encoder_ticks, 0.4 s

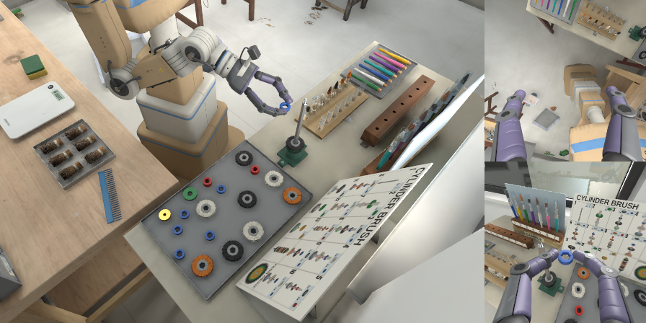R joints 6 7 -5 124 8 -64 93, 522 -295 255, 91 -4 -40, -4 -100 0, 22, tips 0 -19 146, 0 20 147. L joints 148 -1 -146 66 -78 73 -137, 421 214 479, 0 0 -100, 0 -100 0, 126, tips 0 75 146, 0 -74 147. Torso joints 574. Base. Camera 622 -822 804, -20 51 -83, 93 37 1
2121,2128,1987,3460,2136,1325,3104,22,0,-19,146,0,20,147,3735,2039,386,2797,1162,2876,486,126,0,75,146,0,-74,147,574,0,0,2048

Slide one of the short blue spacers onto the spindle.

2207,2084,1978,3372,2045,1331,3131,6,0,-14,145,0,12,144,3736,2040,389,2799,1161,2875,486,126,0,75,146,0,-74,147,575,0,0,2048
